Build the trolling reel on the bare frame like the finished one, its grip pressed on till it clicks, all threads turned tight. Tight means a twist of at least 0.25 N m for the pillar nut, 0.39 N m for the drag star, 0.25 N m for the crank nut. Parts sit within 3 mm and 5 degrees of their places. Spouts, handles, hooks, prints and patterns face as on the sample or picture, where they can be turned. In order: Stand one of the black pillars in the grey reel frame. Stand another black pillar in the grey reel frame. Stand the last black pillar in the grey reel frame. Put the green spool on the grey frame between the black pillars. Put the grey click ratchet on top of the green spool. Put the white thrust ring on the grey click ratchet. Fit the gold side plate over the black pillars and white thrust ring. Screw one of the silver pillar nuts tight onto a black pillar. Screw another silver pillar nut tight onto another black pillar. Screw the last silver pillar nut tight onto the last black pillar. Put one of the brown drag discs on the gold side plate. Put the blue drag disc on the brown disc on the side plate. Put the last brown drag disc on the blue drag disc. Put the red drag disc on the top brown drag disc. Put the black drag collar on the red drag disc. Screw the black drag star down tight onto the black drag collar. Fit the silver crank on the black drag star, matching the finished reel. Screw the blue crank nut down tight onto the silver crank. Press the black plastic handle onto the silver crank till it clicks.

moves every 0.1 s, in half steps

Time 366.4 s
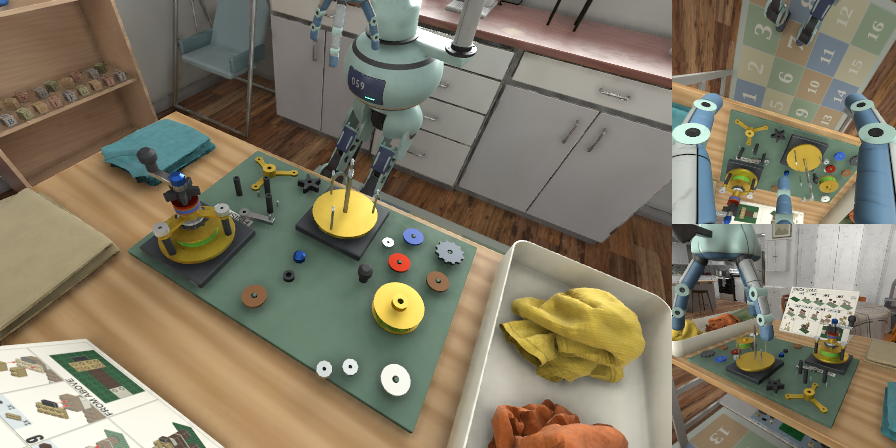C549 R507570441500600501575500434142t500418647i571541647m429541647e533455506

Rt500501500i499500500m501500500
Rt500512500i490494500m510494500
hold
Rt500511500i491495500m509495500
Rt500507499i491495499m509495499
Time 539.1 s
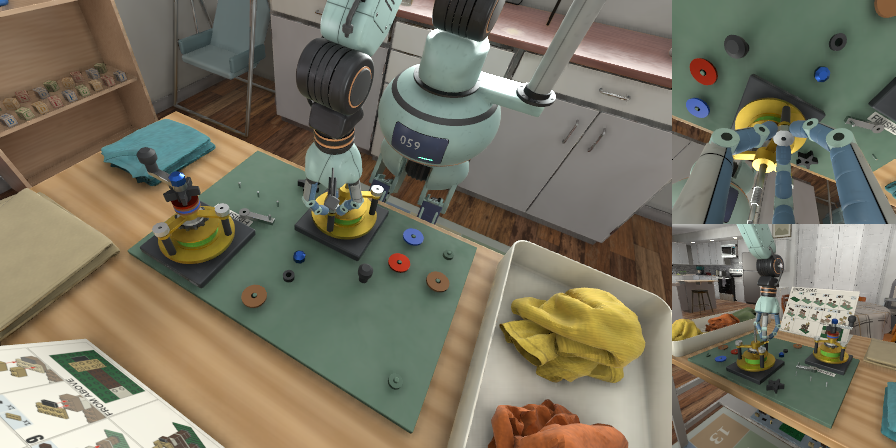C549 R506608357506599511421498561019t500483646i515507646m483509646e535479395

R500502502506612512500t500512494i487493494m514492492
R500502500508614510500
R500502500508614510500
R500502502508610512500i486493493m514491492
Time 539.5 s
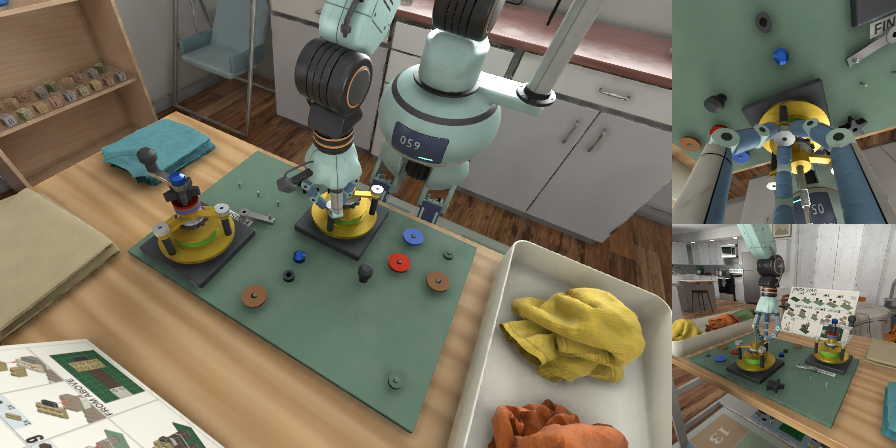C549 R505609357506599511495490599019t500484646i515507646m484509646e535479395

R500502502506596510500t500512494i484492492m515490491
R502502500505574507500t500510496i488494495m512492494
R500500500508540502500t500503499i496498498m504497498
R500498500509514496500t500499500i501500500m499501500
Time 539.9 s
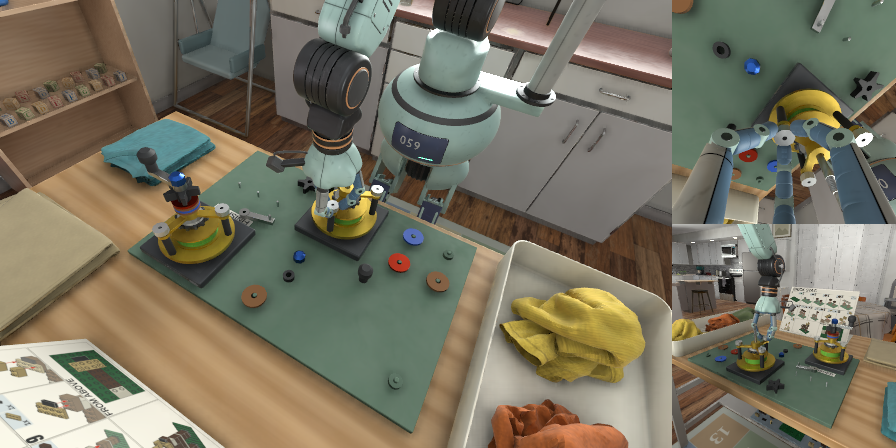C549 R505608357508599513538485591020t500483646i516508646m484510646e535480395

R500500500510502494500t500497500i502501500m497502500
R500500500509500496500t500495500i504503500m495503500
R500500500507500497500t500493500i505504500m495502500
Rt500494500i504504500m497501500
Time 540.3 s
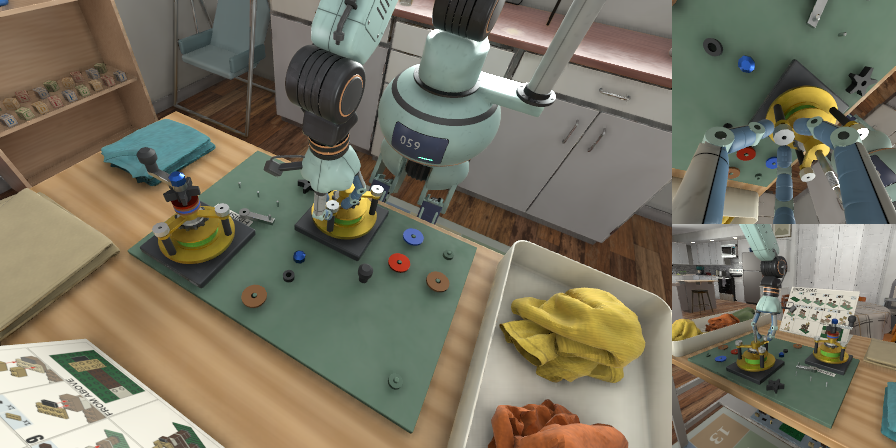C549 R505608357510598518539479590031t500477646i521511647m479512647e533482393

Rt500497500
hold
hold
R500500498497472495500
R500500498494442490500t500500501
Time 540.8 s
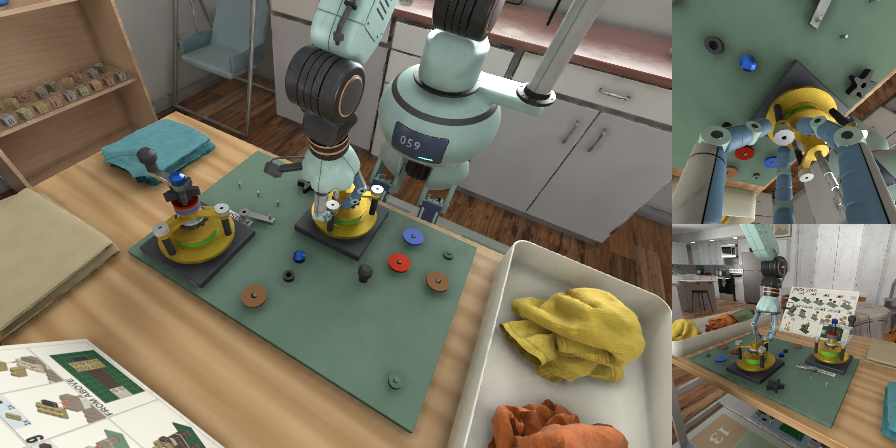C549 R505608357510598518531480593034t500475646i522512647m479512646e533482393

R500500500491418486500
R500500500490402481500
R500500500490394481500
R500500500490394481500
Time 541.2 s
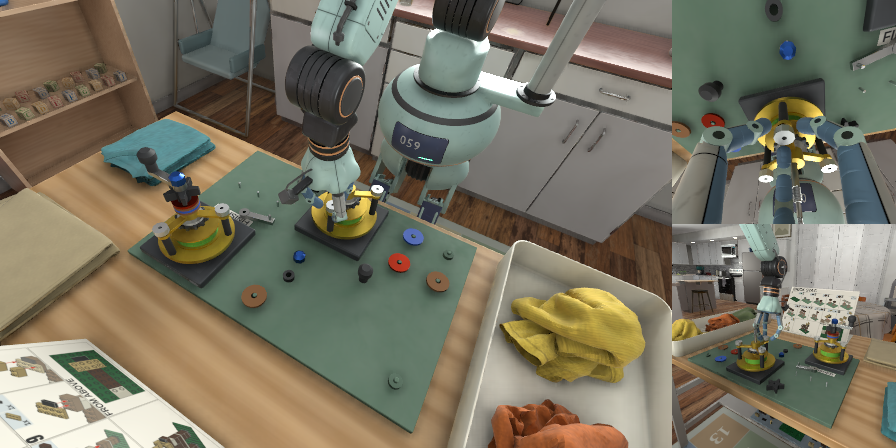C549 R505608357510598518461487591034t500475647i522512647m479512646e533482393

R500500500490396481500
R500500500488396481500
R500500500488394479500
R500500502490392479500
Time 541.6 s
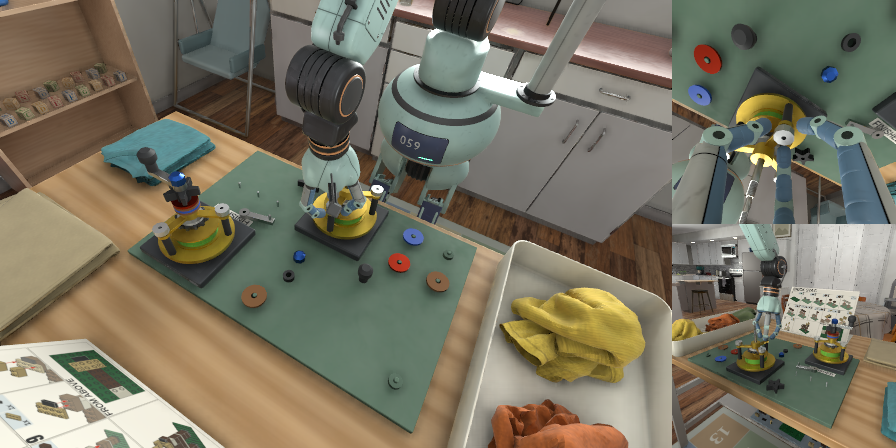C549 R506608357511598518406504535034t500475647i522512647m479512646e533482393

R500500500490396481500
R500500500488394481500
R500500500488392481500
R500500500490396481500
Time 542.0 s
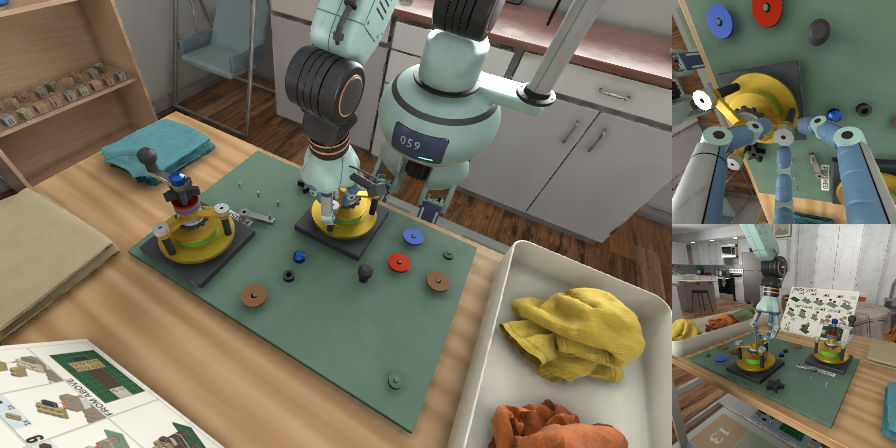C549 R505608357510598518412517456034t500475647i522512647m479512646e533482393

R500500500490394481500
R500500500490394481500
R500500500488392481500
R500500500488394481500
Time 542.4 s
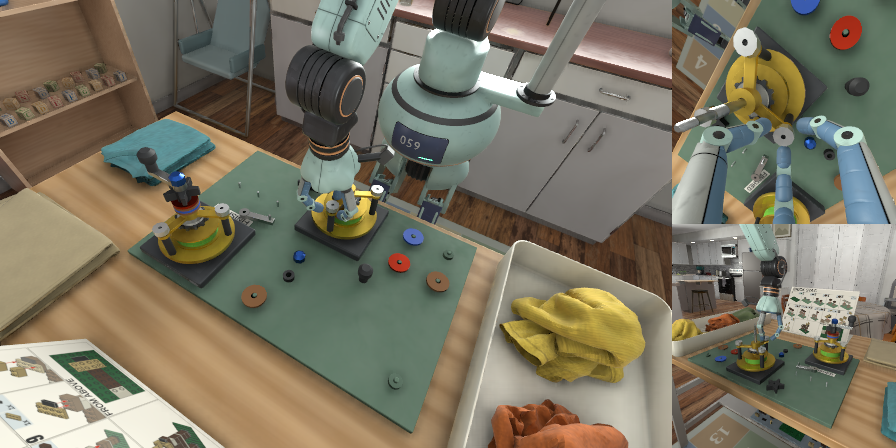C549 R506608357510598518474520405034t500475647i522512647m479512646e533482393

R500500500490396481500
R500500500490392481500
R500502500490392481500
R500500500490392481500
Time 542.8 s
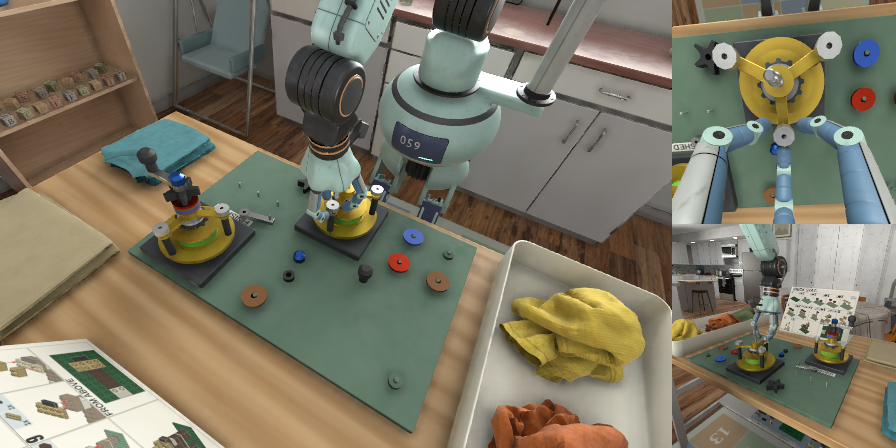C549 R505608357510598518552510415034t500475647i522512647m479512646e533482393

R500500500490392481500
R500500500490396481500
R500500500490394479500
R500500500488394481500
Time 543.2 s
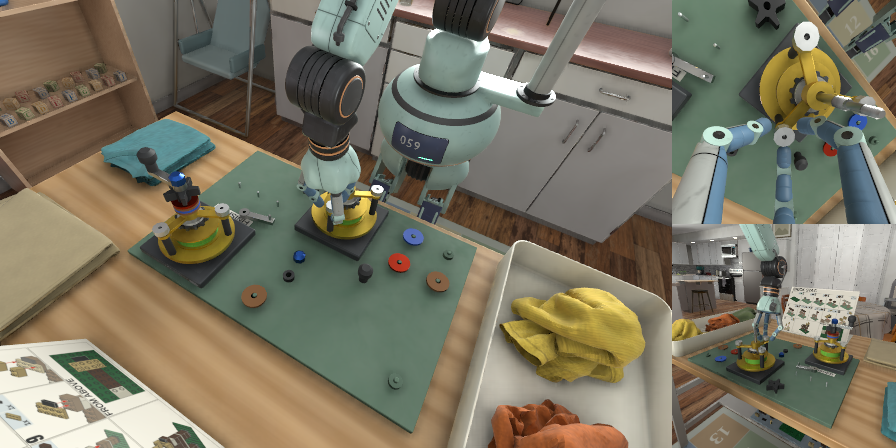C549 R505608357511598519598493480034t500475647i522512647m479512646e533482393

R500500500485394484500
R500500502482396488500t500506500i496498500m504498500
R502500502483412492500
R502500500486432497500t500506500i496498500m504498500
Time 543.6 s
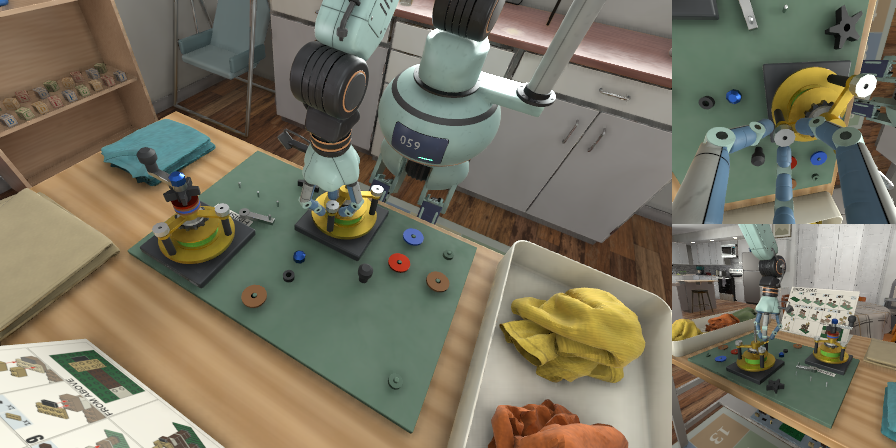C549 R505608357508599514584486552028t500479647i520511647m481511647e534480394

R500500500490460500500t500504500i495498500m504498500
R500502500496492501500t500504498i496498498m504498498
R500502500502526502500t500511495i487493494m512493494
R500502500503554505500t500513493i485491491m515491491
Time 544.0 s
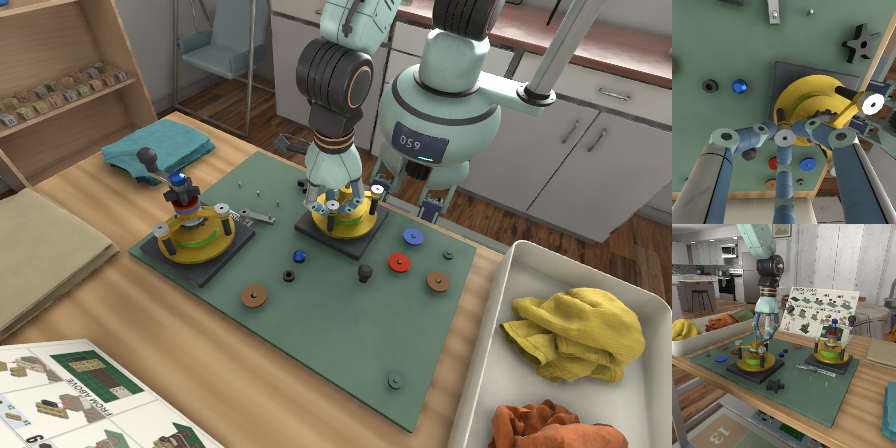C549 R505609357506599510579489560021t500483646i516509646m484510646e535479395

R500500500505580507500t500514493i483491491m516490491
R500500500506600510500t500515492i481490489m518488489
R500500500508606512500t500517491i479489487m519487488
R500500500508608512500
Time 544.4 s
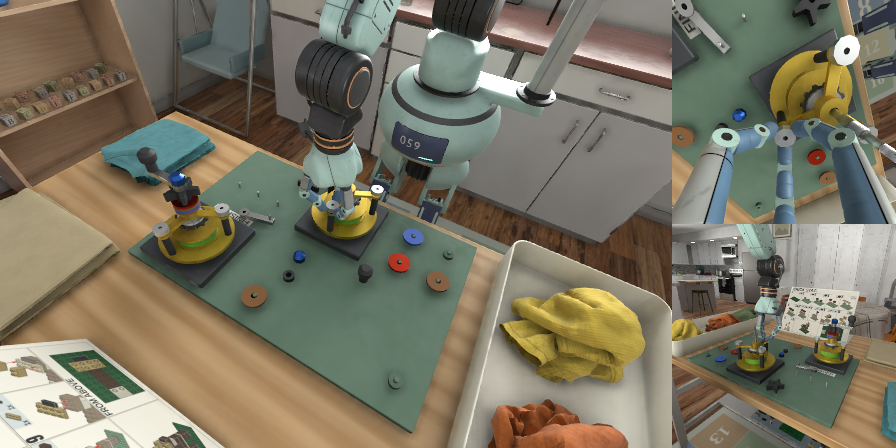C549 R505609357506599511600495494019t500484646i516509646m486509645e535479395

R500500500506606510500
R500498500506610510500i478490487
R502498500506610512500
R502500500508608512500
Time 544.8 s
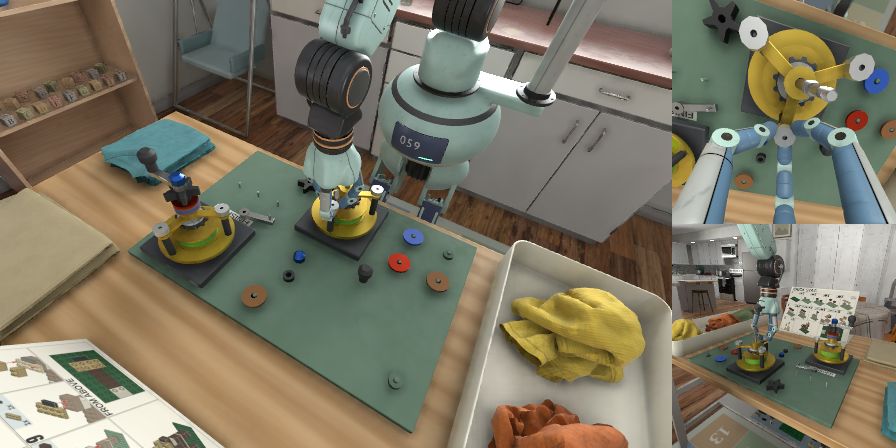C549 R505609357506599510564504423018t500483646i516508645m486509645e535479395

R500500500508606510500
R500498500506608510500
R500498500506608512500i479491488m517488489
R500500500508608512500
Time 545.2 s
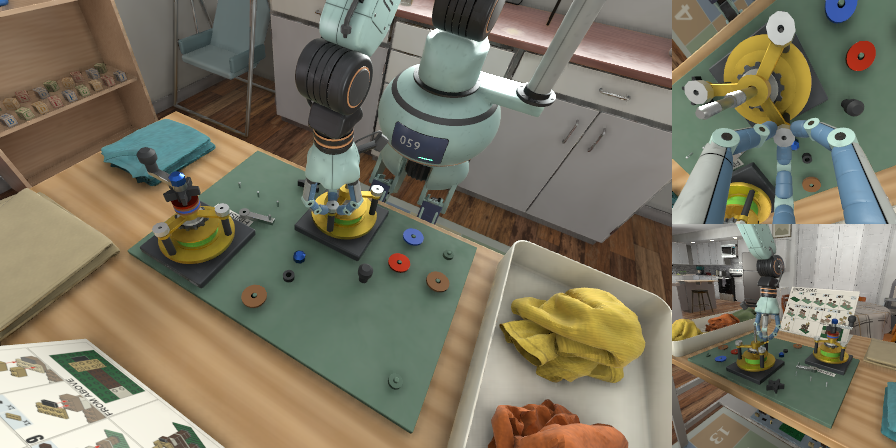C549 R505609357506599510487511401018t500483646i516508645m486508645e535479395

R500500498508608510500
R500498498506606510500i480491489
R500498500506608512500
R500498500508608512500
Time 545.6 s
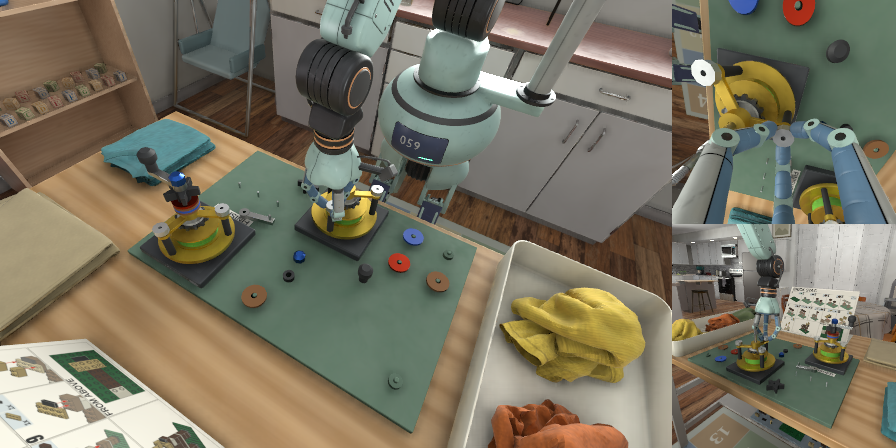C549 R506609357506599510419511443018t500483646i515508644m485508645e535479395

R500498500508608510500
R500500500506608510500t500519490m520489488
R500500500506608512500
R500498500508608512500t500518490i483491490
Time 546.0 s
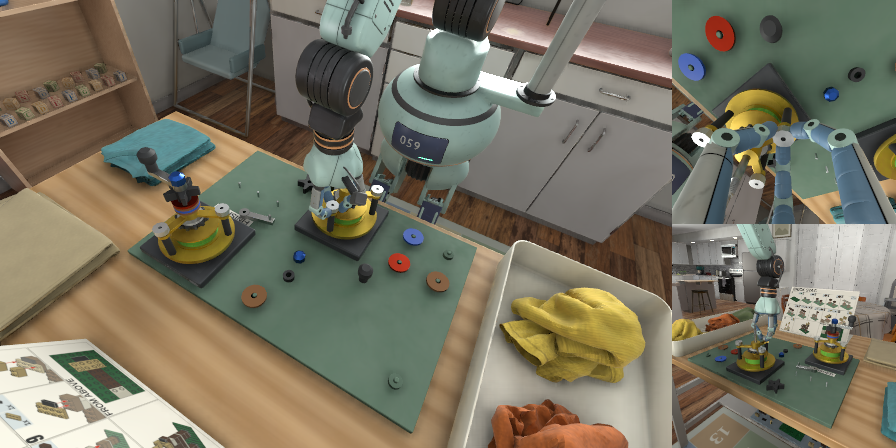C549 R506609357506599510402504520018t500483646i514508644m484508646e535479395

R500498500508608510500
R500500500506608510500
R500500500506608512500
R500498502508610512500
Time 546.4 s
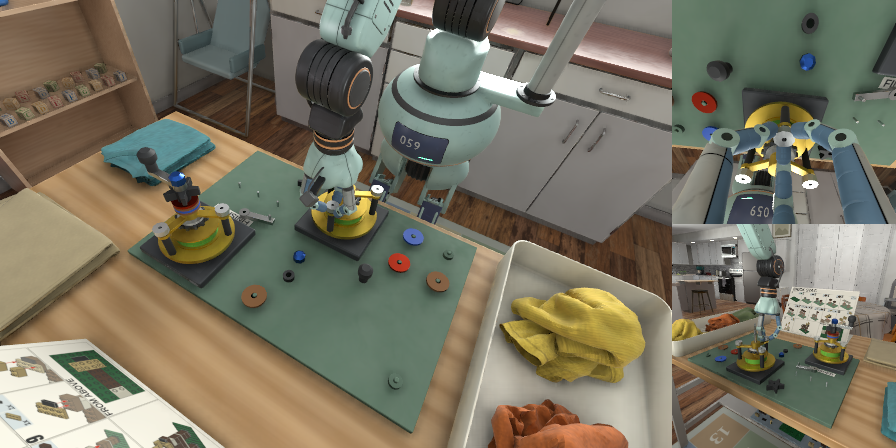C549 R506609357506599510448494585018t500484646i514509644m484509646e535479395

R500498500508608510500i482489490m521487486
R500500500506606510500t500518490i481488489m522486485
R500500502506592510500
R500498502505568507500t500514493i485491491m517489489
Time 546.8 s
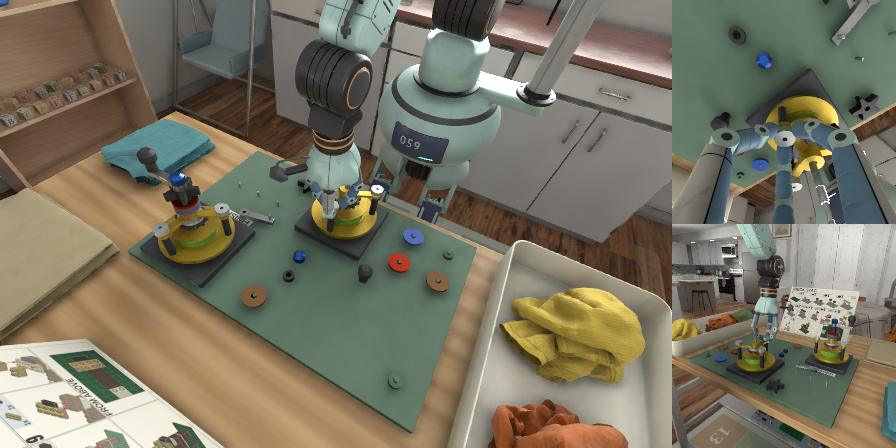C549 R505609357506599510522488597018t500484645i515509645m485509646e535479395

R500498500508538502500t500505498i494497498m506496497
R500496500509512496500t500499500i501501500m499501500
R500496500510502494500t500497500i502502500m497502500
R500498500510500494500t500496500i503503500m496502500
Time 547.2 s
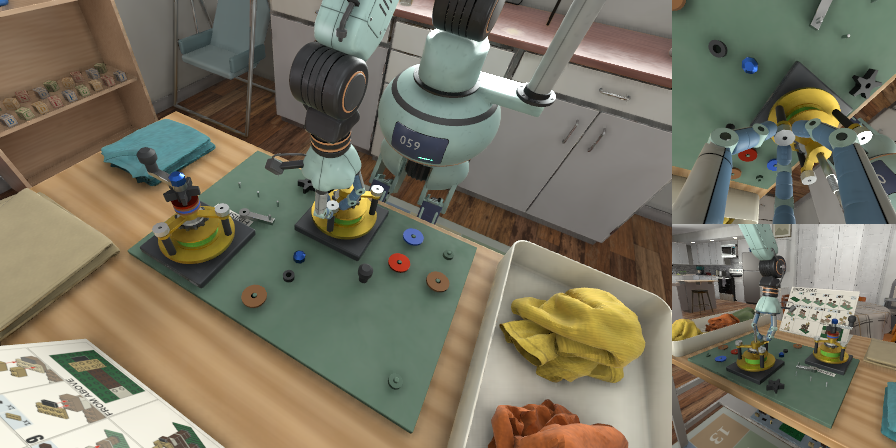C549 R505609357509598515538483591023t500482646i517510646m483510646e534481394

R500500500507500497500
Ri501501500
Rt500498500i501500500
Rt500497500i502500500m499501500
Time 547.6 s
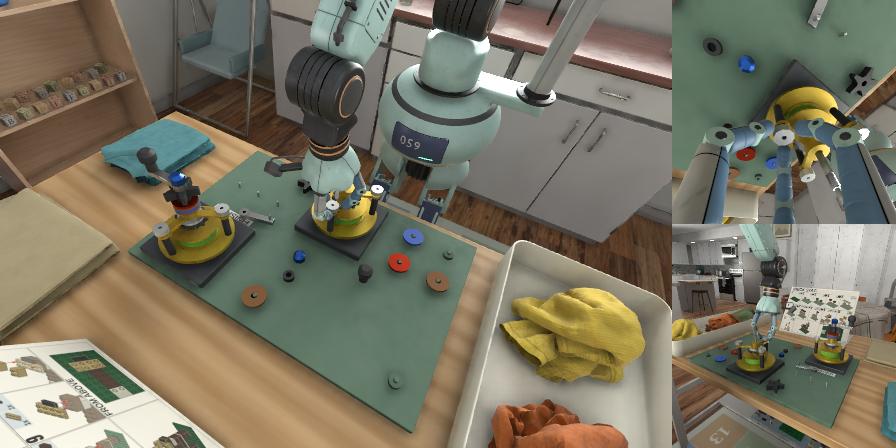C549 R506609357510598518538479590029t500478646i519512646m480512646e533482393

Rm498501500
Ri502501501
R500500500500494498500t500499501
R500500500497472495500
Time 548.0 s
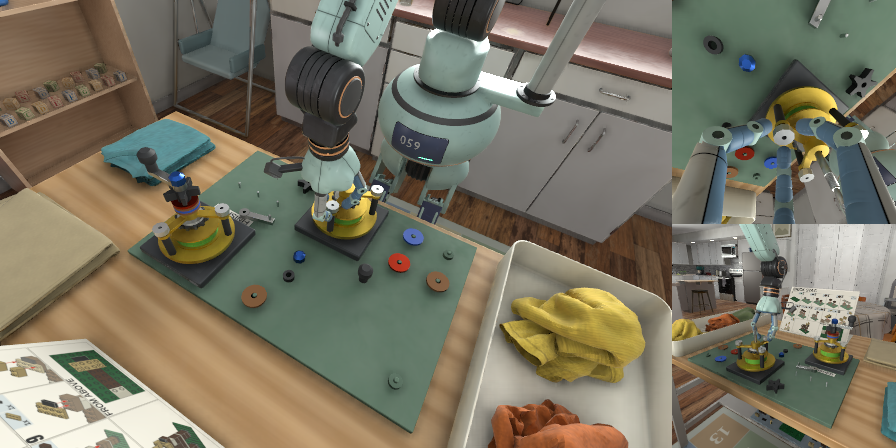C549 R506609357511598518534479592033t500476646i521513646m478512646e533482393

R500500500494446490500i501500500
R500500500491422486500
R500500500490402481500
R500500500490396481500
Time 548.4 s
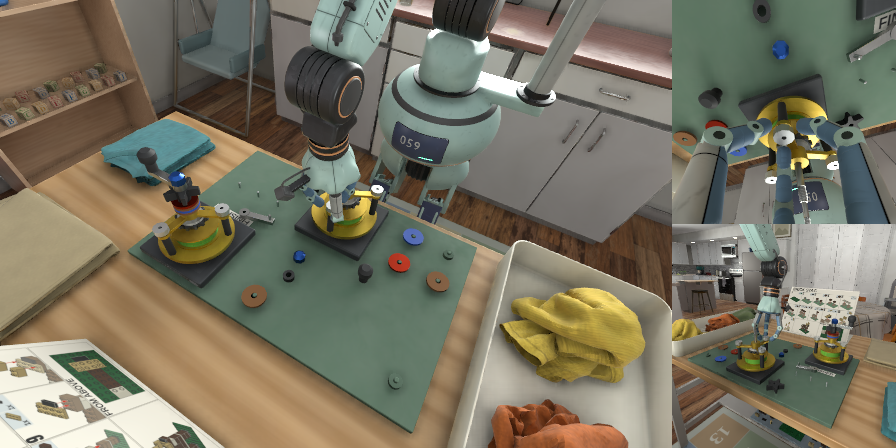C549 R506609357511598518471486594034t500475647i522512646m478513646e533482393

R500500500490394481500
R500500500488394481500
R500500500488392481500
R500500500488394481500
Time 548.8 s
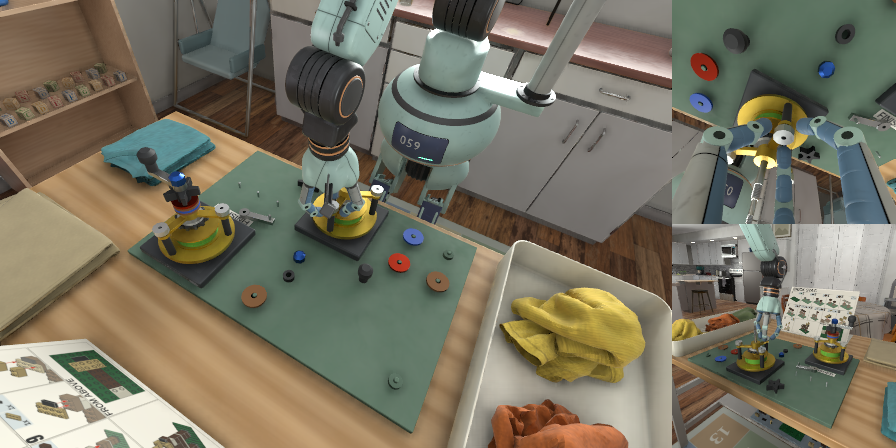C549 R506609357510598518410501544034t500475647i522512646m478513646e533482393

R500500500490396481500
R498500500490394481500
R500500500490392481500
R500500500488394481500
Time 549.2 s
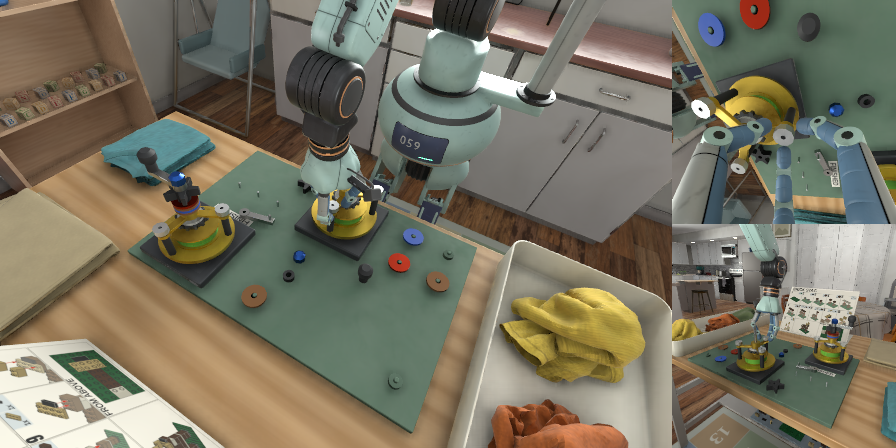C549 R505609357510598518407516466034t500475647i522512646m478513646e533482393

R500500500488392479500
R500500500490392481500
R500500500490394481500
R500500500490394481500
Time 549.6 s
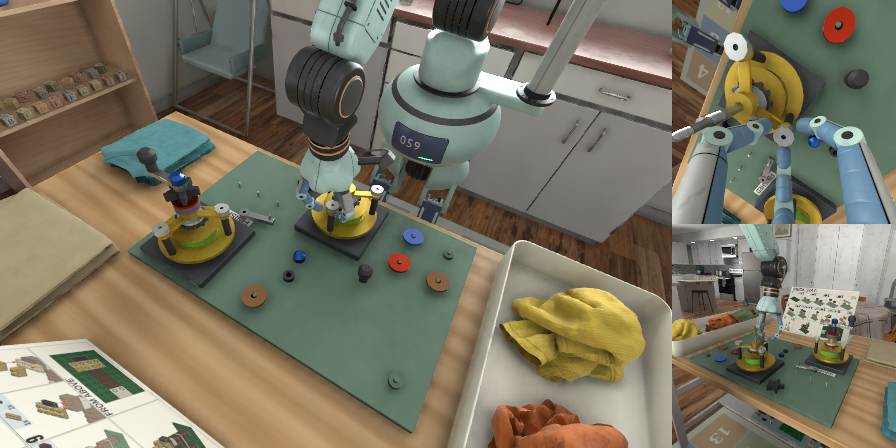C549 R505609357510598518464521409034t500475647i522512646m478513646e533482393

R500500500490396481500
R500500498488392481500
R500500498488394481500
R500500500490396481500
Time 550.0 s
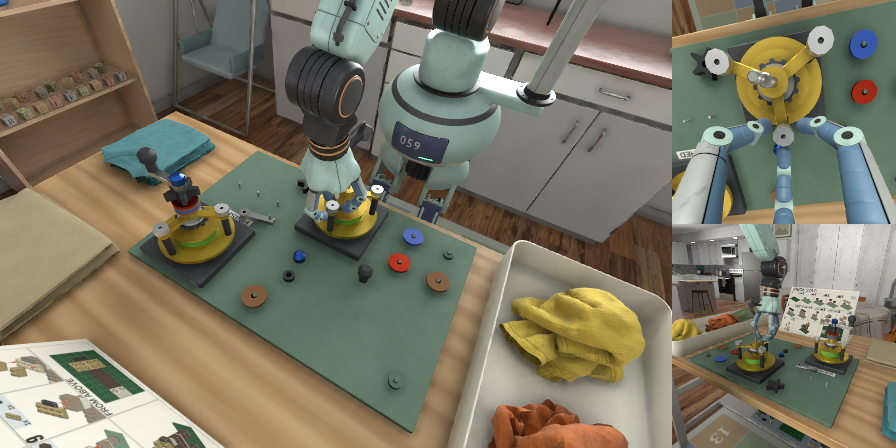C549 R506609357510598518543511410034t500475647i522512646m478513646e533482393

R500500500490396481500
R500500500490392481500
R500500500490394481500
R500500500490394481500
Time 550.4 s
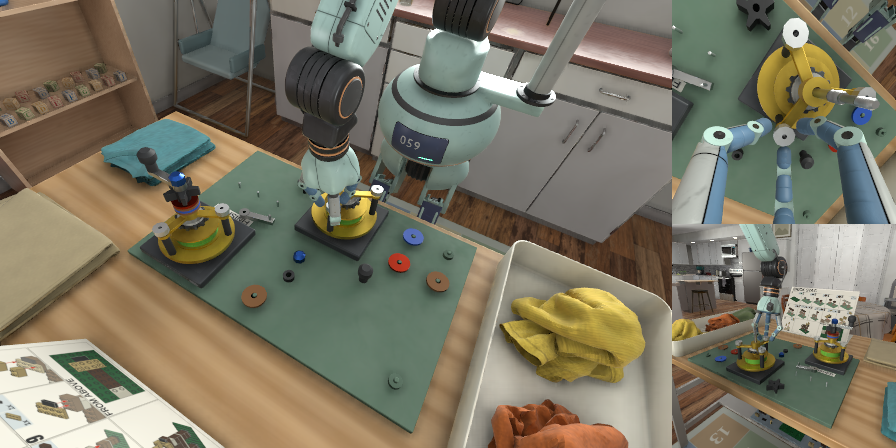C549 R505609357511598518595495470034t500475647i522512646m478513646e533482393

R500500500488394481500
R500498500485394484500
R500498502482396488500t500506499i496498500m504498500
R502500502483412494500
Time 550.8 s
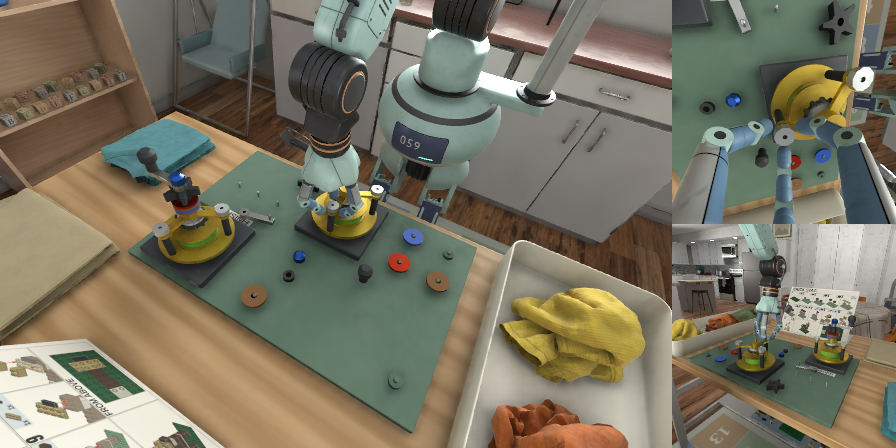C549 R505608357508599514588486546030t500478647i520512646m480512646e534481394

R502502502486432497500
R502502500492460498500t500503500i496498500m504498500
R500502500496490499500t500499500i499500500m500499500
R500502500502526502500t500507497i490494495m510494495
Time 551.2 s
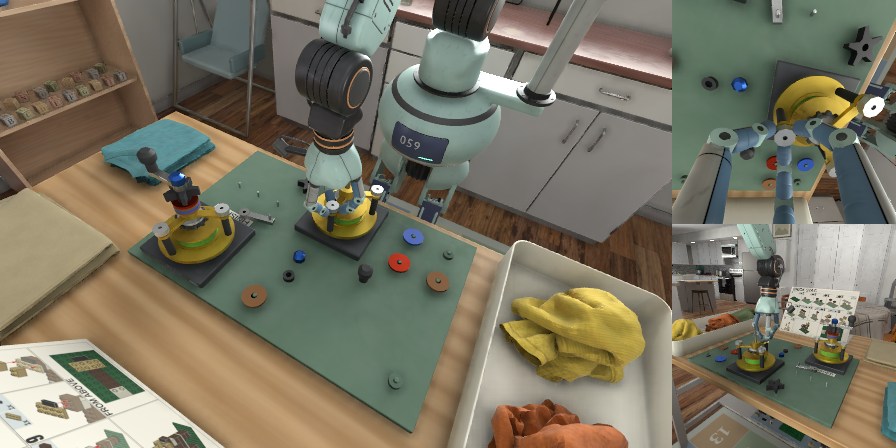C549 R505609357506599510576488564024t500481646i517510646m483510646e535479395

R500502500503556507500t500516492i480488488m519489488
R500500500504582509500
R500498500506600510500t500517491i477488486m521487487
R500500500506606510500t500520489i474487483m523486484
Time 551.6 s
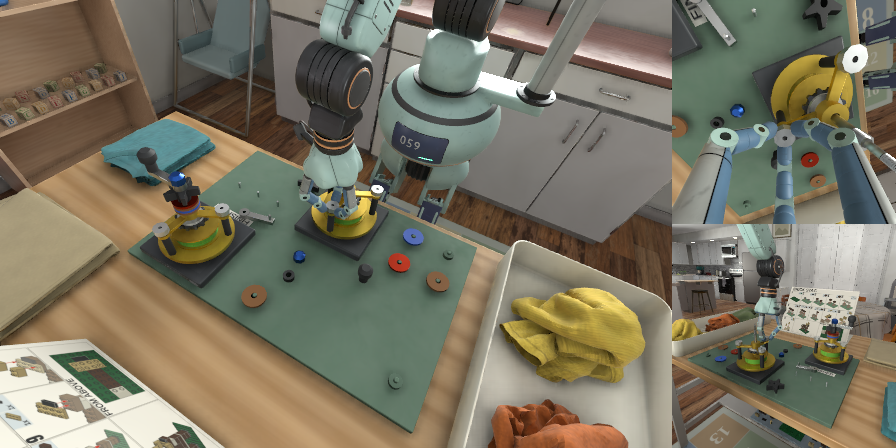C549 R506609357506599510600493505019t500483645i516508645m486509644e535479395

R500500500508610512500t500522487i472486480m525484482
R500498500508608512500t500524485i469484477m527483479
R500498500506608510500i470485477
R500498500506610510500m526483481
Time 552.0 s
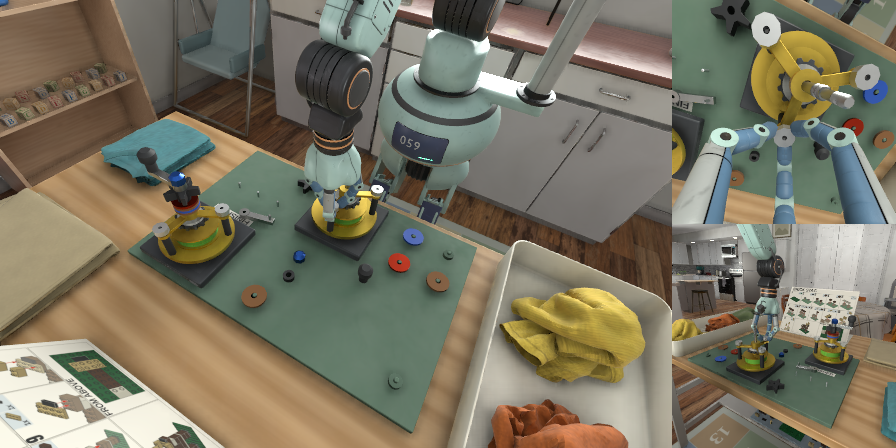C549 R505609357507599510572502431018t500483645i516508645m486509644e535479395

R500498500508608512500i470485478
R500498500508608512500
R500498500506608512500
R500498500506608510500
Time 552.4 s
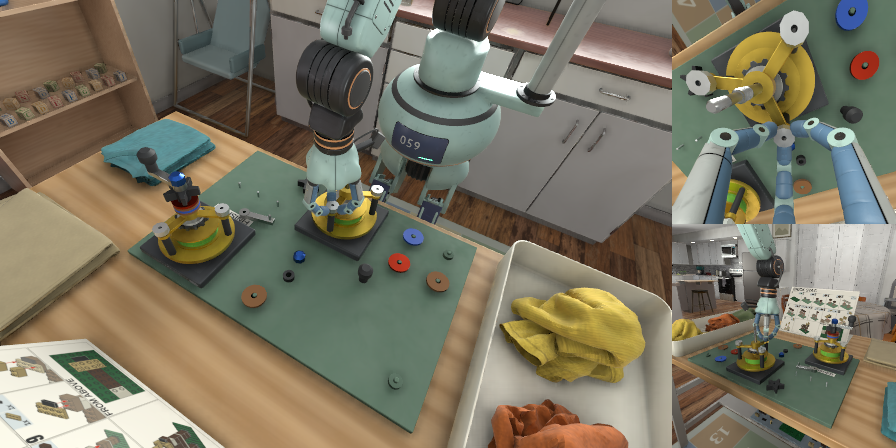C549 R506609357506599510499510401018t500483645i515507645m486508644e535479395

R500498498508608510500
R500498498508610512500t500525484i469486478m527483480
R500498500508610512500
R500498500506606510500t500527484i469486478m528483479
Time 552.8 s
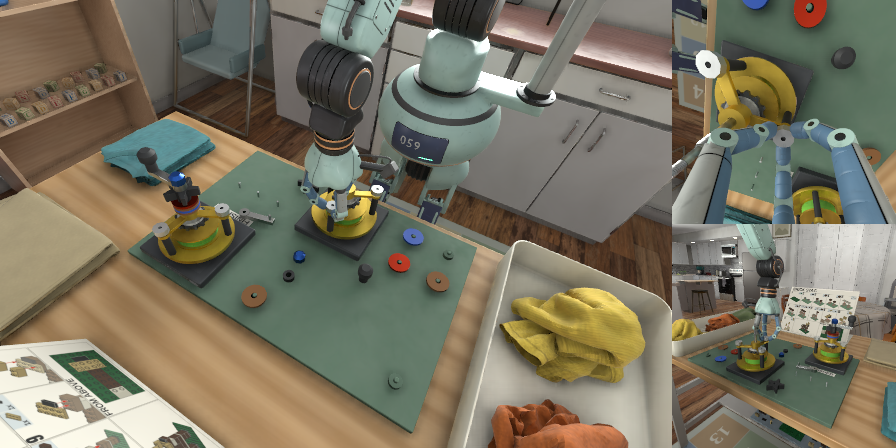C549 R506609357506599510425511434018t500483645i514508644m485507644e535479395

R500498500506608510500t500526483i470485478m529483478
R500498500508610512500
R500498500508608512500i472484479m531484477
R500498500508608510500
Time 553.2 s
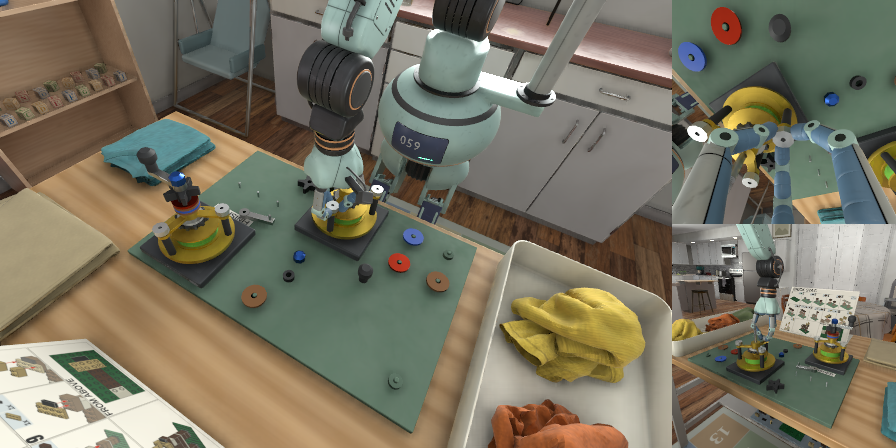C549 R506609357506599510400506500018t500483645i513509643m484507645e535479395

R500498502506608510500
R500498502506610512500i473483479m532484475
R500498502508608510500
R500498500508608510500t500526483i472482478m533483474
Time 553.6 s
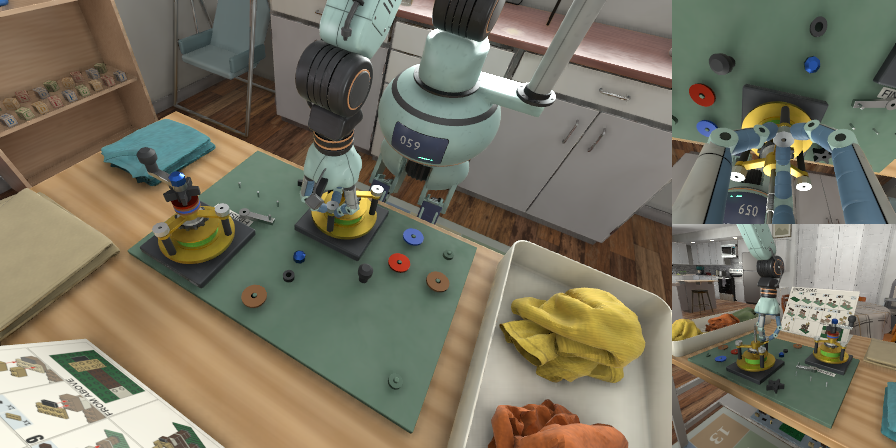C549 R506609357506599511432496573018t500484645i513509644m484508645e535480395

R500498500506608512500
R500498500506610512500t500527482i471482477m534482472
R500498500506604510500
R500498500506588508500t500526483i470481476
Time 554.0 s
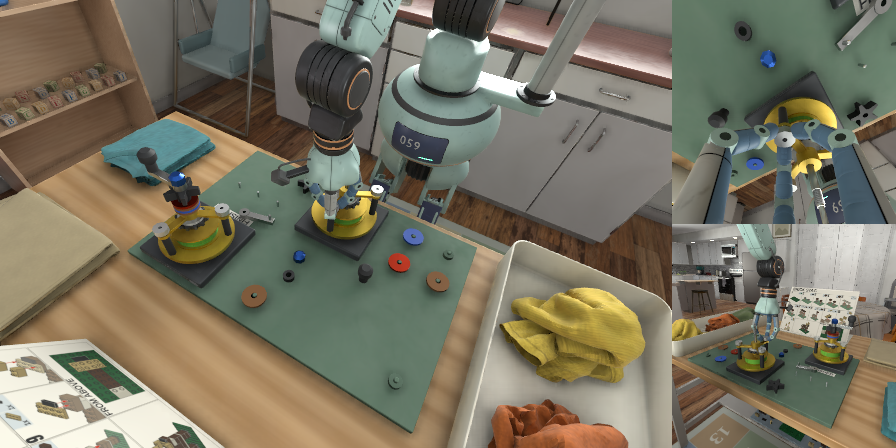C549 R505609357506599510515489598017t500485644i514509644m485509645e535479395

R500498500507568506500t500520488i476485483m527484481
R500496500508540502500t500507497i491494495m510494495
R500496500509514498500t500499500i500501500m499500500
R500496500509500496500t500497500i502502500m497501500
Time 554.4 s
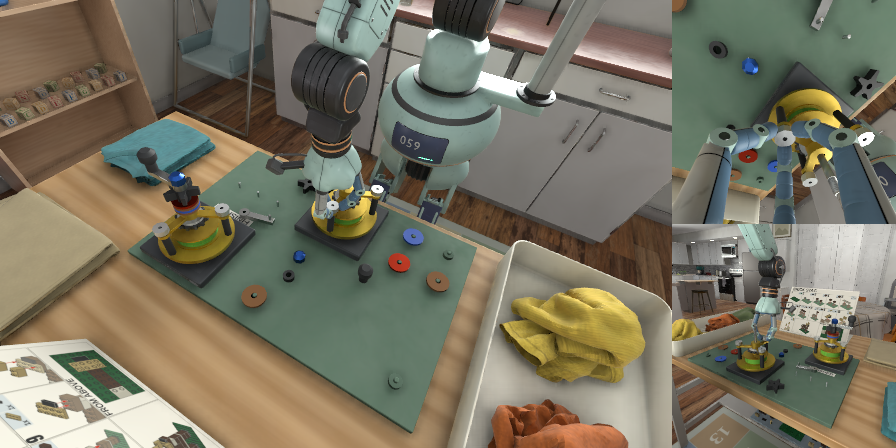C549 R505609357508599514539484591021t500483645i516509645m484510646e534481394

R500496500510498494500t500497500m497501500
R500498500507500495500
hold
hold
Rt500496500i504502500m496502500
